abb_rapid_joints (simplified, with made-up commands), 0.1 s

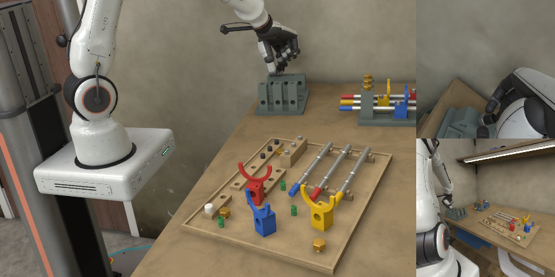R joints -49 18 105 21 26 -66, 445 513 69, 21 -4 -98, 14 99 -2, 14, tips 25 42 155, 24 93 157, 9 62 105, -14 56 91, -30 54 83. Torso joints 429. Base. Camera 766 -903 541, -36 83 -42, 93 34 -13
MoveAbsJ [-49.3,18.0,105.3,21.1,25.7,-66.1], v10, fine, tool0;
g_MoveTo 14.5;
Set_thumb [24.8,41.6,154.9];
Set_index [24.3,92.9,156.6];
Set_middle [8.9,61.7,104.5];
Set_ring [-13.6,56.3,91.4];
Set_little [-30.2,54.5,82.6];
Set_torso [429.1];
Set_base [0.0,0.0,0.0];

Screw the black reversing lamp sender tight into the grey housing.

MoveAbsJ [-46.8,19.7,102.8,30.0,33.7,-87.5], v400, fine, tool0;
g_MoveTo 14.3;
Set_thumb [24.9,41.7,154.9];
Set_index [23.9,92.6,156.8];
Set_middle [8.9,61.7,105.2];
Set_ring [-13.6,57.3,93.4];
Set_little [-30.1,55.3,83.8];
